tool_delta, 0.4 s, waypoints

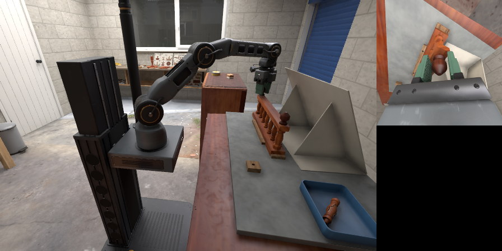R 378 234 867, 1 100 1, 87 -1 50, 36. Base. Camera 398, 0 44 90, 100 0 0

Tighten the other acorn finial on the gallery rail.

R500500500501500393500 B500500500
